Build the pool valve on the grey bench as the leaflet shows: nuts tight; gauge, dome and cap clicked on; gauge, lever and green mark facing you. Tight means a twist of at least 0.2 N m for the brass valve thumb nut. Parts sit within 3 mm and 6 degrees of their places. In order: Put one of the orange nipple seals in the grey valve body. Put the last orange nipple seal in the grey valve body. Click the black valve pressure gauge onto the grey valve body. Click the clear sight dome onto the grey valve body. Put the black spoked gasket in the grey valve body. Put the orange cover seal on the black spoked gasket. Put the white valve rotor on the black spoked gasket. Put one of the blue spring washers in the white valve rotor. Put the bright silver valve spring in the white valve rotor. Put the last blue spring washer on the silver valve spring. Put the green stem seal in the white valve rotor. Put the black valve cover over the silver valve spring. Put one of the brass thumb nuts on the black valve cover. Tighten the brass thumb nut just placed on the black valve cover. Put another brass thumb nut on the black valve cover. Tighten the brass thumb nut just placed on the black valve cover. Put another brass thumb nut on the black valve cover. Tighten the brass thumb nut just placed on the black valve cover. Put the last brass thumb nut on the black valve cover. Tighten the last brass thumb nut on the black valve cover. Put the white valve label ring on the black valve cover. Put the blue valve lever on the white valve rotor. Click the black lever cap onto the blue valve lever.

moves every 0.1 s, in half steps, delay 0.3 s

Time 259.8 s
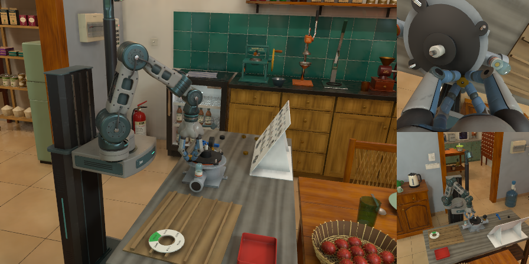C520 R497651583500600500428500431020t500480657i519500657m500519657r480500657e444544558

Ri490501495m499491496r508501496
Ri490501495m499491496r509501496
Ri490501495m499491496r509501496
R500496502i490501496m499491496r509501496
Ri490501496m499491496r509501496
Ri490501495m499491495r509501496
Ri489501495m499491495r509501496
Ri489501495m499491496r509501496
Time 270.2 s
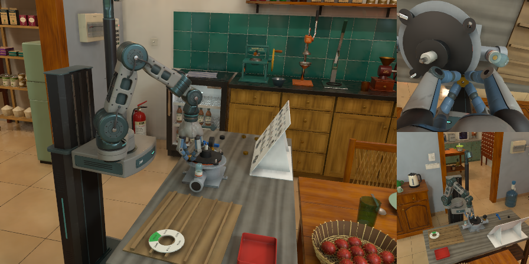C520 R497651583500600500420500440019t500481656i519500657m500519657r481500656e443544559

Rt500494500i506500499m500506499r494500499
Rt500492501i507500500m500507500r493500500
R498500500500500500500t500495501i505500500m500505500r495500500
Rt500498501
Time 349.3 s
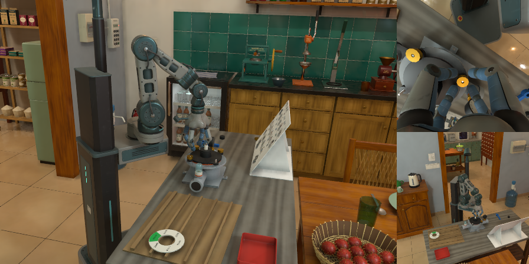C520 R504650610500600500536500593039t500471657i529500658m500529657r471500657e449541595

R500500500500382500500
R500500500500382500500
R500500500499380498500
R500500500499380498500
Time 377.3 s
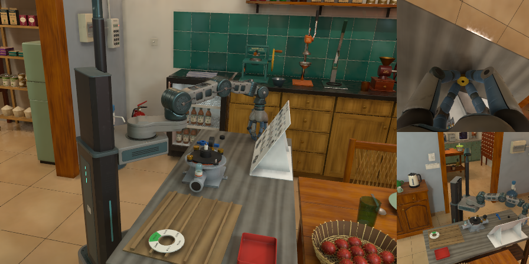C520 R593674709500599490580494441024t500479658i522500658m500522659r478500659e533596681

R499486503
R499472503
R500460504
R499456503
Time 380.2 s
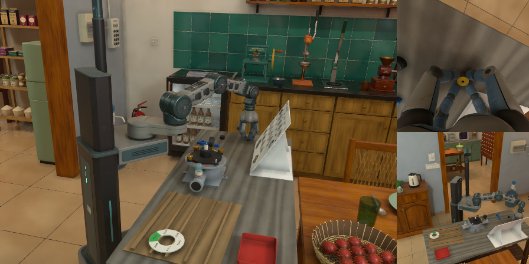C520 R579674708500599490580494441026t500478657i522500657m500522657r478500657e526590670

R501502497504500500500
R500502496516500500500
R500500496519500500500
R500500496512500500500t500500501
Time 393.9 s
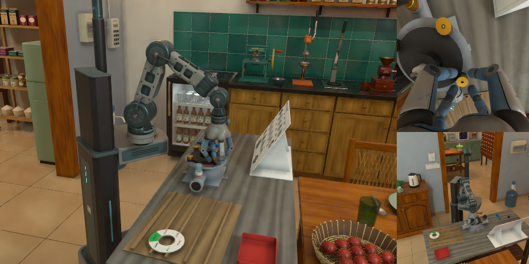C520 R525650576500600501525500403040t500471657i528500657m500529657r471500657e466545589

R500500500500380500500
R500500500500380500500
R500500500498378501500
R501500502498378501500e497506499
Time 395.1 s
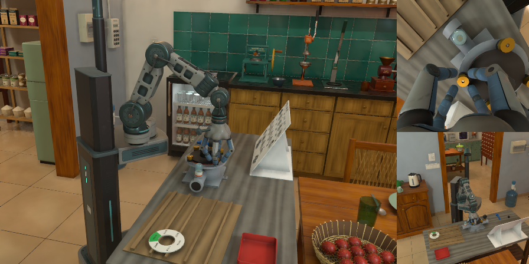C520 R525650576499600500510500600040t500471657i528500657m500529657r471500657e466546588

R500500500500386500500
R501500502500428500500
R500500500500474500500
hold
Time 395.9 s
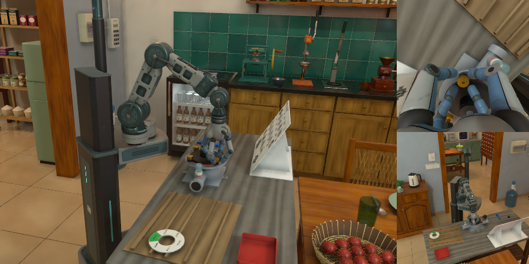C520 R525650576500600500410500544040t500471657i528500657m500529657r471500657e465547588

Rt500511501i490500501r510500501
Rt500501499i498500499m500497498r502500499
R500500500500528500500t500502498i493500496m500492495r507500496
R500502500500574500500t500506495i487500492m500486492r512500492
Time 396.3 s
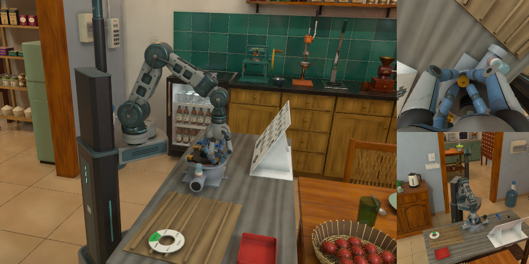C520 R525650576500600500410500544031t500475657i525500657m500525658r475500657e465547588

R502500499500608500500r513500493
R502498499500620500500i489500494m500488494e497502499
R502498499500622500500r511500494
R502498499500622500500
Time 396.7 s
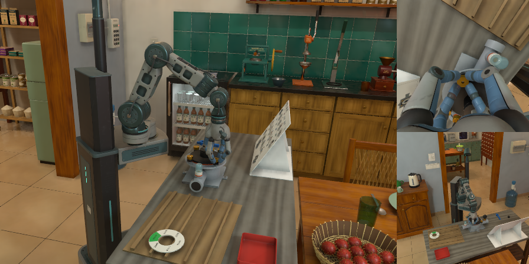C520 R525650576500600500424500565021t500480656i520500656m500520657r480500657e465546588

R503498501500622500500
R502498499500622500500
R502498499500622500500
R502498499500622500500e499502498
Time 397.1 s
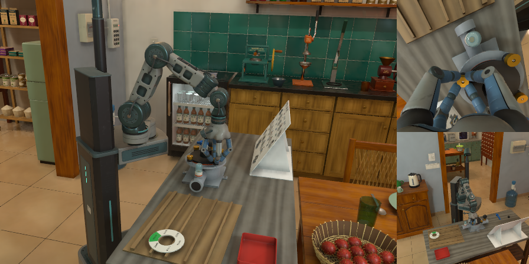C520 R525650576500600500502500600021t500480656i520500656m500520656r480500656e465546588

R502498499500622500500
R502496499500622500500
R502498499500622500500
R502498499500622500500
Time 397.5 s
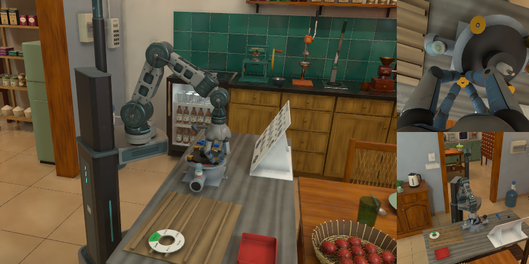C520 R525650576499600500580500561021t500480656i520500656m500520656r481500656e465546588

R502496499500622500500m500490495
R502496499500622500500e497500499
R502498499500622500500
R500496500500622500500
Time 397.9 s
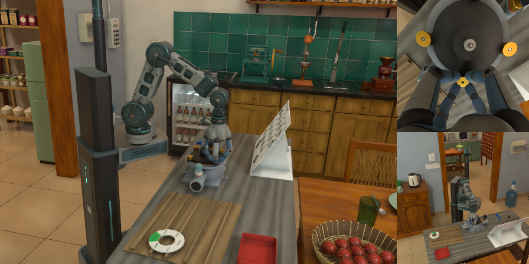C520 R525650576500600500597500476021t500480656i520500656m500519656r480500656e466545588

R502496499500622500500
R502496499499620498500
R502496499499620498500e497500502
R503496501500622500500
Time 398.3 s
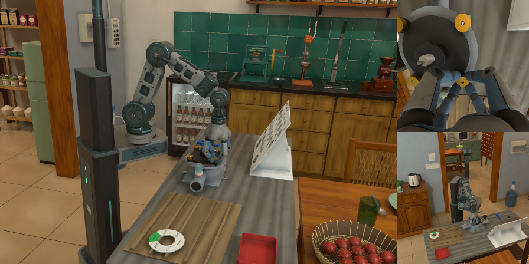C520 R525650576500600501541501409021t500480656i520500656m500519656r480500656e466545589

R502496499500622500500
R503498501500622500500
R503496501499622498500e498498501
R503496501500622500500
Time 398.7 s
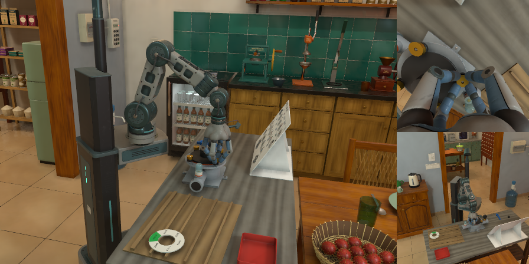C520 R525650576500600500455501411021t500480656i519500656m500519656r480500656e466545589

R502496499500594500500i490499495m499490495r512499494
R503496501500548500500i490499495m499490495r512499494
Ri490499495m499490495r512499494
Ri490499495m499489495r512499494
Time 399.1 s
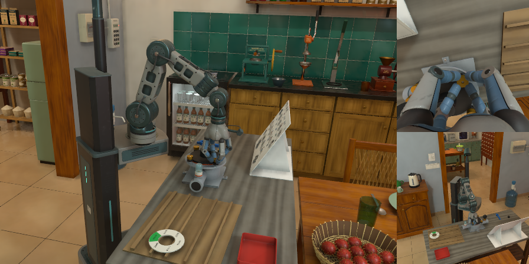C520 R525650576500600500402500479021t500480656i519500656m500520656r480500656e467544589

Ri490499495m499489495r512499494
Rt500504498i492499497m499492497r509499496
R502496499500496500500t500501500i497500499m500497499r503500499
R502496499500486500500t500499500i501500500m500501500r499500500
R502498499499446498500t500497500i503500500m500503500r497500500
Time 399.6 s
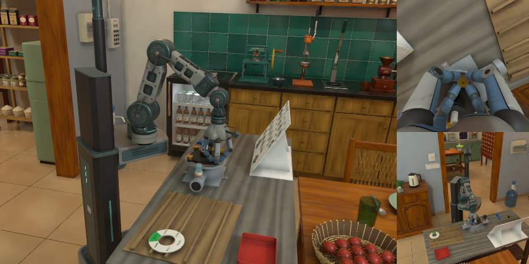C520 R525650576500600500400500501021t500480656i519500656m500520656r480500656e467544590

R500498500499404498500t500495500i505500500m500504500r496500500
R500498500500382500500t500496500m500503499
R500500500500378500500r498500499
R498502501500378500500t500498500i502500500m500502500r498500500e496508493
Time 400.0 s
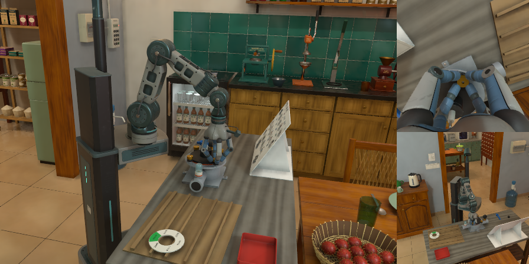C520 R525650576501600500401501484025t500479656i521500656m500523657r478500657e467544590

R498500501500378500500t500497501i503500501m500503501r497500501
R498500501500380500500i503500501r497500501
R503500501500380500500t500497501i503500501r497500501
R500500500500378500500t500498501
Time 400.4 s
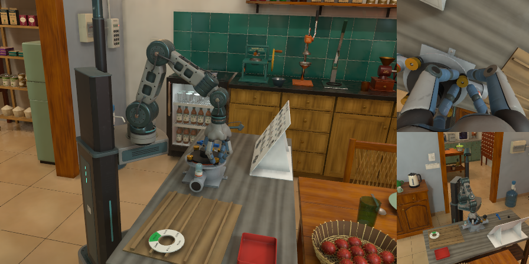C520 R525650576501600500449501414032t500475656i525500656m500526656r475500656e466544589

R500498500500378500500m500501500
R500500500500380500500m500501500
R500500500500380500500e498506497
R500500500500378500500
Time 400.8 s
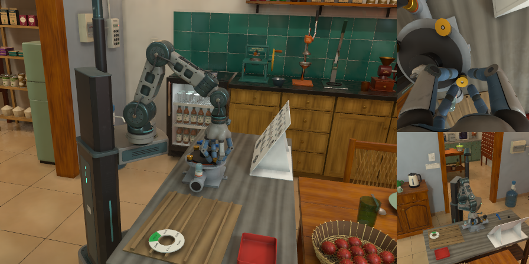C520 R525650576500600501535501406037t500472657i528500657m500528657r472500657e466545589

R498500501500378500500
R501500502500378500500
R500500500500380500500
R500500500500380500500
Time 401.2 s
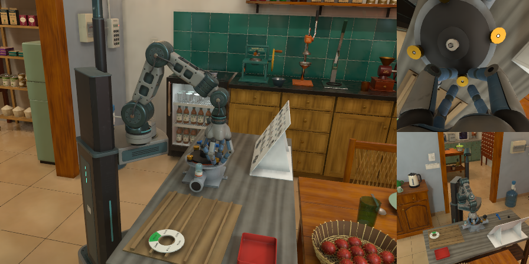C520 R525650576500600501595500469039t500471657i528500657m500529657r472500657e466546588

R500500500500380500500e495506499
R501500502499378498500
R498500501499378498500
R500500500500380500500
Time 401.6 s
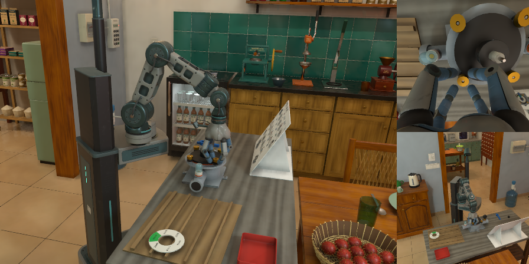C520 R525650576499600501584500554039t500471657i528500657m500529657r472500657e466546588

R502500499498380501500
R500498500499380498500
R500498500500378500500
R500500500500378500500e495504499
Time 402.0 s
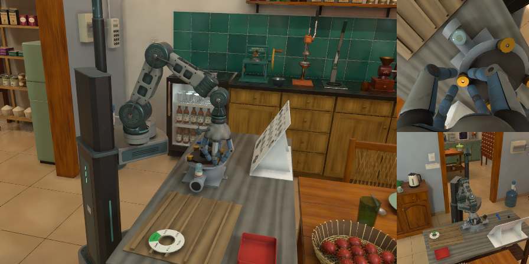C520 R525650576500600500510500599039t500471657i528500657m500529657r472500657e465546588

R500502500500388500500
R498500501499430498500
R500500500500474500500
R500500500500496500500
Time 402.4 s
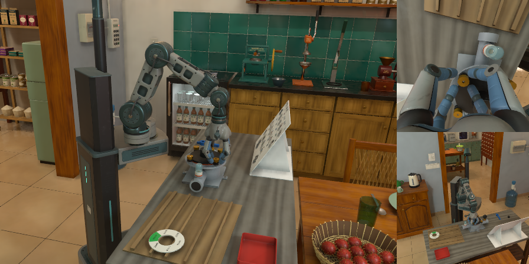C520 R525650576500600500429500570039t500471657i528500657m500529657r472500657e465547588

R500500500500500500500
hold
Rt500512500i489500500m500488500r511500500
Rt500502499i497500499m500497499r503500499
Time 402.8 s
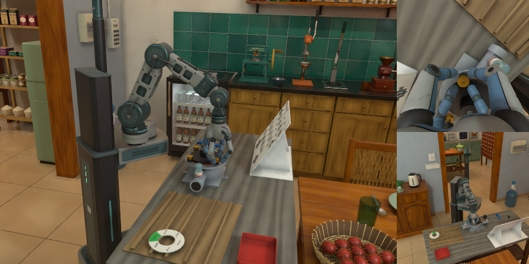C520 R525650576500600500411500545039t500471657i528500657m500529657r472500657e465547588

Rt500506498i491500497m500491497r509500497
Rt500505500i495500500m500499500r505500500
R500500500500528500500t500503501i497500501m500501501r503500501
R500498500500576500500t500503501i503500501m500502501r496500501
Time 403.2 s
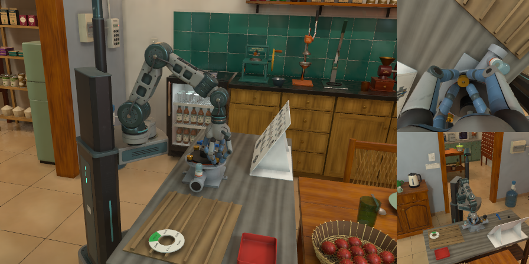C520 R525650576500600500411500545027t500478658i523500657m500523658r477500657e465547588

R500500500500608500500t500501499i497500498m500495498r503500498
R500500500500620500500t500504497i490500495m500490496r508500496
R500500500500622500500t500508495i485500493m500485493r515500493e499506498
R500500500500622500500i487500494r513500494
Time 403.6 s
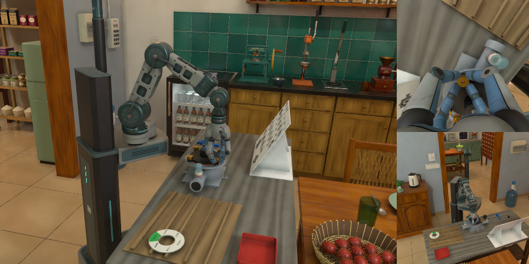C520 R525650576500600500424500566025t500479658i522500658m500524658r478500658e465546588

R500498500500622500500r511500495
R501500502500622500500t500506497
R501498502500622500500
R501498502500622500500
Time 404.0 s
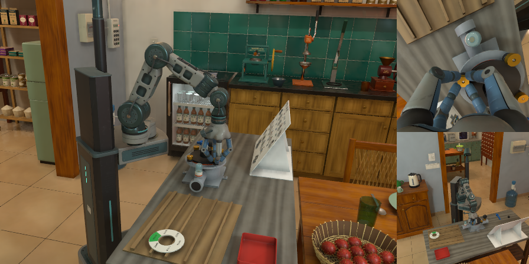C520 R525650576500600500503500600021t500481656i520500656m500521656r480500656e465547588

R503500501500620500500m500489495
R503500501500620500500
R503498501500622500500e499502498
R503498501500622500500
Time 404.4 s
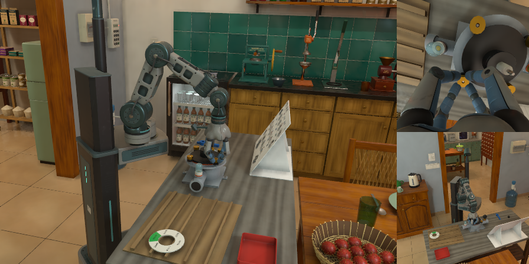C520 R525650576500600500580500560021t500481656i520500656m500521656r481500656e466546588

R503498501502622499500
R503500501502622499500
R503500501499622498500
R502498499500622500500i488499494r511499494
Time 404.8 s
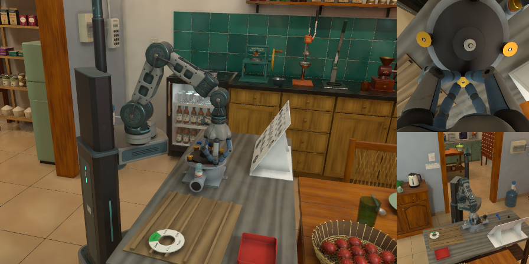C520 R525650576499600500597501475021t500481656i520500656m500520656r481500656e466546588

R503498498500622500500e499502498
R503500498500622500500i488499494r512499494
R502498499499622498500i488499494r512499494
R502500499500622500500i488499494r512499494
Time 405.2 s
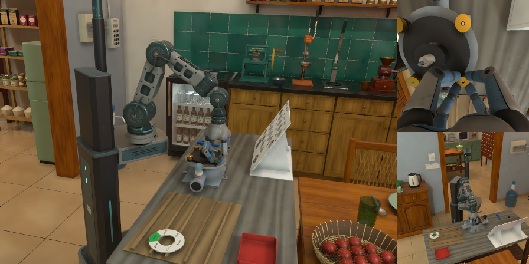C520 R525650576500600501541501409021t500481656i520500656m500520656r480500656e466545589

R502498499500622500500i488498494r512498494
R502498499499622498500i488498494r512498494
R502500499499622498500i488498494r512498494e498500501
R502498499500622500500i488498494r512498494
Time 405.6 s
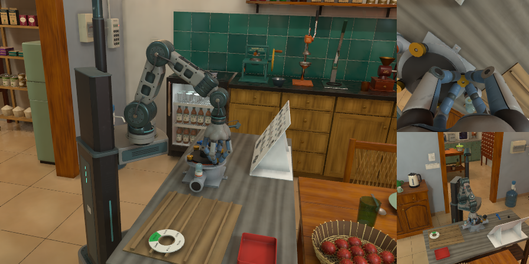C520 R525650576500600500465500406021t500481656i520500656m500520656r480500656e466544589

R502498499500594500500i488498494r512498494
R502500499500546500500i488498494r512498494
R500498500500512500500i488498494m500488494r512498494
Ri488498494r512498494
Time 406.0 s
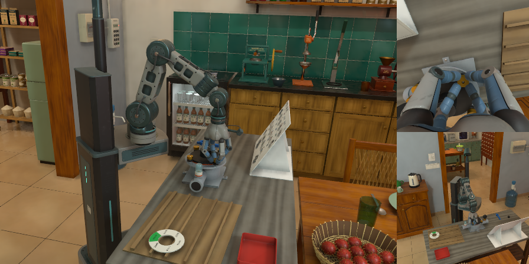C520 R525650576501600500402501480021t500481656i520500656m500521656r480500656e467544590

Ri488498494r512498494
Ri488498494r512498494
Ri488498494r512498494
Ri488498494r512498494
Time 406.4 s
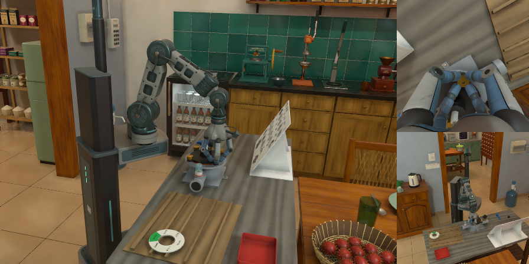C520 R525650576500600500400500500021t500481656i520500656m500521656r480500656e467544590

R502498499i488498494r512498494
Ri488498494r512498494
Ri488497494r512498494
Ri488497494r512497494
Ri488497494r512497494
Rt500504498i491498496m500491496r509498496
Rt500501500i497499499m500497499r503499499
R502498499500488500500t500499500i501500500m500501500r499500500
R502498499500446500500t500497500i503500500m500503500r497500500
R500498500500404500500t500495500i505500500m500505500r495500500
R498500501500384500500
R498500501500380500500e492506495
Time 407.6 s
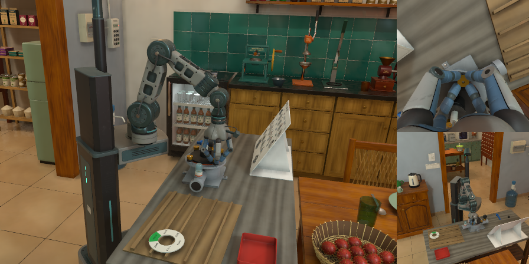C520 R525650576500600500400500497023t500480656i521500656m500522657r479500656e467544590

R500500500500378500500t500497500i503500500m500502500r498500500
R499500498500378500500t500497501i503500501r497500501
R500500500500378500500t500497501m500502501
R500500500500380500500t500497501i502500501
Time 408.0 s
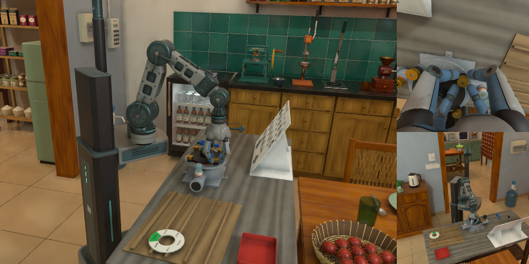C520 R525650576500600500431500428032t500476656i525500656m500526657r475500656e467544589

R500500500500380500500r498500501
R500500500500378500500
R501500502500378500500i501500500e495506496
R500500500500380500500
